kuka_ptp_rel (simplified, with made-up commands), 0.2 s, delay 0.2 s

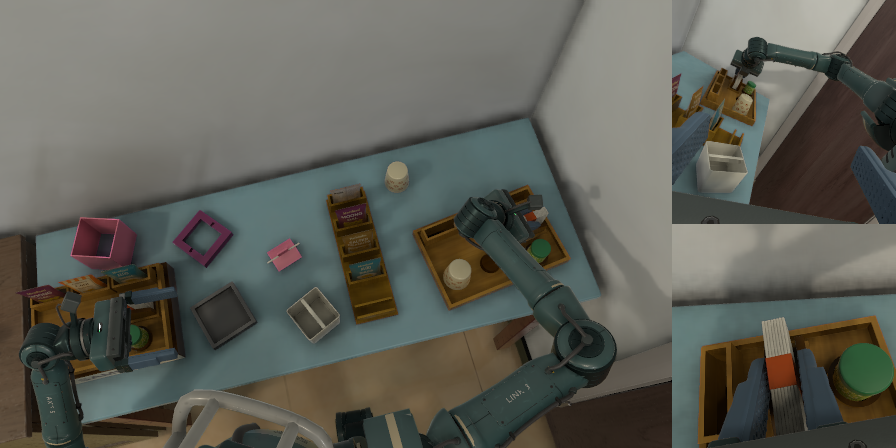R joints 87 75 -103 92 -136 85 105, 445 -606 82, 9 -70 -71, -98 -17 4, 23. L joints 22 30 0 123 -65 79 -20, 356 104 288, -3 -100 -7, -95 1 32, 110. Torso joints 401. Base. Camera 89 -195 1236, 36 -1 -93, -23 -97 -7

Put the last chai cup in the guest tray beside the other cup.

R: PTP_REL {A1 0.62, A2 0.35, A3 0.52, A4 0.41, A5 0.18, A6 0.80, A7 -0.78}
R: GRIP(30.4)
